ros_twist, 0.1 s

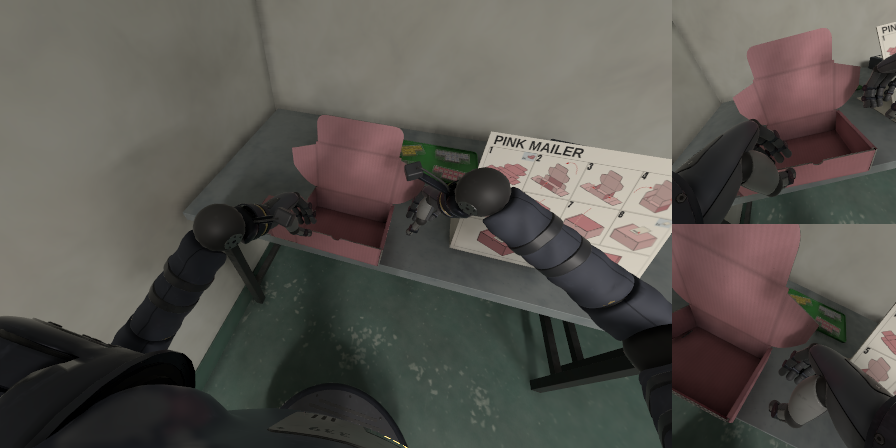R 537 -40 125, -10 28 -95, 99 0 -11, 39, tips 15 20 124, 21 74 125, 4 74 125, -12 75 122, -28 76 109. L 454 184 132, 23 -41 -88, -97 -14 -19, 15, tips 15 -32 124, 21 -62 125, 4 -62 125, -13 -63 122, -28 -65 109. Base. Head 16 51. Camera 123 22 586, 60 18 -78, 28 -96 0

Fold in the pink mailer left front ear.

right_twist: {linear: {x: 0.008, y: 0.209, z: -0.023}, angular: {x: -0.14, y: -0.23, z: -0.02}}
right_gripper: {position: 0.044}
right_thumb: {thumb_x: -0.001, thumb_y: -0.017, thumb_z: 0.000}
right_index: {index_x: 0.000, index_y: 0.000, index_z: 0.000}
right_middle: {middle_x: 0.000, middle_y: 0.010, middle_z: 0.000}
right_ring: {ring_x: 0.000, ring_y: 0.009, ring_z: 0.000}
right_little: {little_x: 0.000, little_y: 0.000, little_z: 0.000}
left_twist: {linear: {x: -0.034, y: 0.068, z: -0.035}, angular: {x: 0.00, y: 0.00, z: 0.00}}
left_gripper: {position: 0.013}
left_thumb: {thumb_x: 0.000, thumb_y: -0.031, thumb_z: -0.001}
left_index: {index_x: 0.000, index_y: 0.000, index_z: 0.000}
left_middle: {middle_x: 0.000, middle_y: 0.000, middle_z: 0.000}
left_ring: {ring_x: 0.000, ring_y: 0.000, ring_z: 0.000}
left_little: {little_x: 0.000, little_y: 0.000, little_z: 0.000}
cmd_vel: {linear: {x: 0.000, y: 0.000}, angular: {z: 0.00}}
head: {pan: 0.00, tilt: 0.00}
